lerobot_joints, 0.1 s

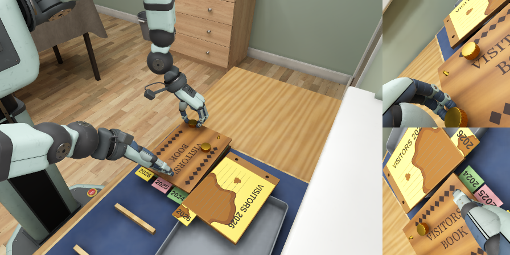R joints 93 7 57 106 7 30 82, 432 180 145, 21 98 -4, 32 -10 -94, 25, tips 46 87 62, 22 121 81, 4 129 86, -14 119 85. L joints 124 19 -23 130 -21 42 -20, 396 344 68, 0 -1 -100, -97 -25 0, 22, tips 12 -24 104, 20 -61 105, 4 -58 105, -8 -35 47. Torso joints 731. Base. Camera 717 -154 595, -40 61 -68, 84 55 1
{"right_j1.pos": 93.4, "right_j2.pos": 6.8, "right_j3.pos": 57.3, "right_j4.pos": 106.3, "right_j5.pos": 7.3, "right_j6.pos": 30.1, "right_j7.pos": 81.9, "right_grip.pos": 31, "right_thumb_x.pos": 46.5, "right_thumb_y.pos": 87.1, "right_thumb_z.pos": 62.0, "right_index_x.pos": 22.1, "right_index_y.pos": 121.4, "right_index_z.pos": 80.7, "right_middle_x.pos": 3.9, "right_middle_y.pos": 128.8, "right_middle_z.pos": 86.1, "right_ring_x.pos": -14.3, "right_ring_y.pos": 119.4, "right_ring_z.pos": 84.9, "left_j1.pos": 124.2, "left_j2.pos": 18.7, "left_j3.pos": -22.8, "left_j4.pos": 129.8, "left_j5.pos": -21.1, "left_j6.pos": 42.4, "left_j7.pos": -19.6, "left_grip.pos": 28, "left_thumb_x.pos": 12.3, "left_thumb_y.pos": -24.2, "left_thumb_z.pos": 103.8, "left_index_x.pos": 20.2, "left_index_y.pos": -60.6, "left_index_z.pos": 105.1, "left_middle_x.pos": 4.4, "left_middle_y.pos": -57.8, "left_middle_z.pos": 104.8, "left_ring_x.pos": -8.1, "left_ring_y.pos": -35.4, "left_ring_z.pos": 47.4, "t1.pos": 731.2, "forward.pos": 0.0, "left.pos": 0.0, "turn_left.pos": 0.0}

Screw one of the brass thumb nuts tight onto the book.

{"right_j1.pos": 92.9, "right_j2.pos": 6.9, "right_j3.pos": 57.0, "right_j4.pos": 106.0, "right_j5.pos": 6.8, "right_j6.pos": 29.7, "right_j7.pos": 81.6, "right_grip.pos": 35, "right_thumb_x.pos": 46.6, "right_thumb_y.pos": 87.1, "right_thumb_z.pos": 62.0, "right_index_x.pos": 22.2, "right_index_y.pos": 122.5, "right_index_z.pos": 79.9, "right_middle_x.pos": 0.6, "right_middle_y.pos": 133.6, "right_middle_z.pos": 79.6, "right_ring_x.pos": -14.3, "right_ring_y.pos": 120.1, "right_ring_z.pos": 83.3, "left_j1.pos": 123.5, "left_j2.pos": 10.5, "left_j3.pos": -15.6, "left_j4.pos": 130.8, "left_j5.pos": 0.4, "left_j6.pos": 43.2, "left_j7.pos": 13.4, "left_grip.pos": 29, "left_thumb_x.pos": 12.8, "left_thumb_y.pos": -23.8, "left_thumb_z.pos": 103.7, "left_index_x.pos": 20.2, "left_index_y.pos": -61.6, "left_index_z.pos": 105.1, "left_middle_x.pos": 4.4, "left_middle_y.pos": -58.9, "left_middle_z.pos": 104.8, "left_ring_x.pos": -8.0, "left_ring_y.pos": -35.0, "left_ring_z.pos": 47.7, "t1.pos": 730.7, "forward.pos": 0.0, "left.pos": 0.0, "turn_left.pos": 0.0}
